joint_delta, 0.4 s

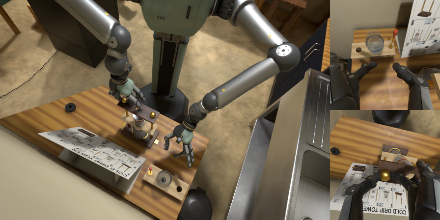R joints 123 30 -118 109 -71 23 80, 507 -153 326, 0 0 -100, 7 100 0, 18, tips 0 -18 143, 23 77 145, 0 17 145, -23 78 145. L joints 99 32 -129 101 -22 -22 -149, 655 90 175, 57 -31 -76, -49 -87 -1, 35, tips 0 27 144, 23 -102 129, 0 -26 147, -23 -102 129. Torso joints 794. Base. Camera 900 13 1039, -46 2 -89, -13 99 9

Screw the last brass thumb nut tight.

R499502504500498499524485t500531483i500500500m500455470r500500500 L500500500500500500500501t500501500i500500500m500500499r500500501 B500500500
